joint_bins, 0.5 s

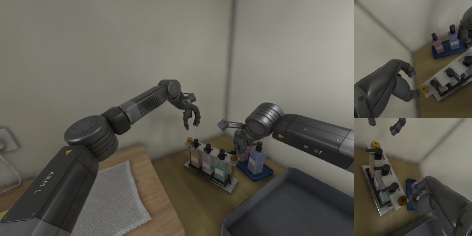R joints 111 11 -92 68 -106 66 -134, 661 23 935, 1 0 -100, 96 28 1, 0, tips 11 47 118, 21 47 118, 8 55 121, -11 43 56, -22 42 51. L joints 115 31 -91 49 98 -67 -4, 719 243 997, 0 0 -100, -92 39 1, 42, tips 15 -18 124, 23 -75 126, 6 -75 125, -10 -40 66, -21 -39 60. Torso joints 176. Base. Head 25 14. Camera 172 42 1292, 82 41 -40, 42 -90 -7

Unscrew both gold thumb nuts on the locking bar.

128 128 128 127 128 128 127 0 128 102 149 131 142 140 129 136 135 129 125 136 128 126 135 128 128 128 128 128 128 128 111 128 128 128 128 128 128 128 128 128 128 128 128 128 128 128 128 128 128 128 128 128
